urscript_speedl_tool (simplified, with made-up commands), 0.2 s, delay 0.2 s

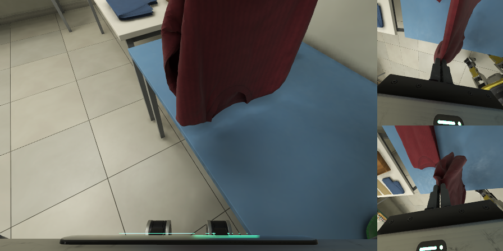R 238 50 416, -14 94 31, 39 34 -85, 5. L 17 52 314, -14 94 31, 39 34 -86, 3. Base. Head 0 56. Camera 1262, 0 83 56, 100 0 0

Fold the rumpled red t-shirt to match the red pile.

right: speedl(in_tool([-0.004, -0.001, 0.000, 0.00, 0.00, 0.00]), a=5)
right: rq_move(255)
left: speedl(in_tool([0.000, 0.000, 0.000, 0.00, 0.00, 0.00]), a=5)
left: rq_move(255)
set_base([0.000, 0.000, 0.24])
set_head([0.00, 0.00])
